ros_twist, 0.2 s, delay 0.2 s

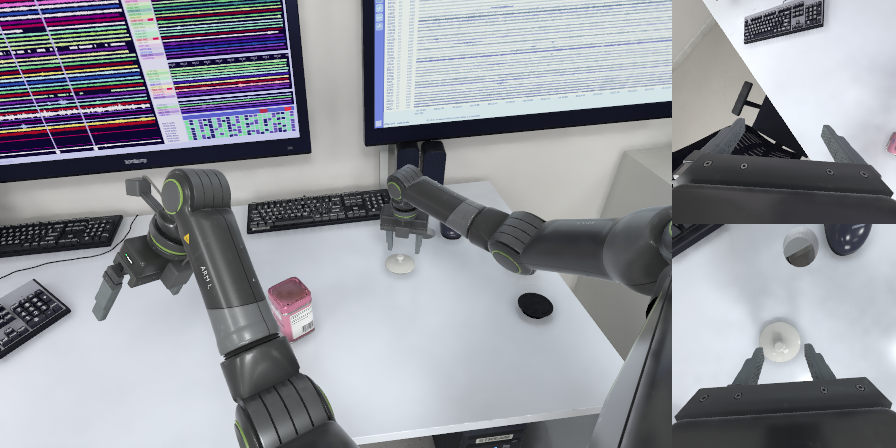R 631 -492 820, 6 -14 -99, -91 -40 0, 58. L 717 112 1086, 45 38 -81, 8 -92 -39, 110. Camera 181 278 1546, 53 -61 -59, -78 -63 -5

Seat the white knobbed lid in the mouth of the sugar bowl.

right_twist: {linear: {x: 0.001, y: 0.003, z: -0.003}, angular: {x: 0.00, y: 0.00, z: 0.00}}
right_gripper: {position: 0.058}
left_twist: {linear: {x: -0.001, y: -0.001, z: 0.001}, angular: {x: 0.00, y: 0.00, z: 0.00}}
left_gripper: {position: 0.110}
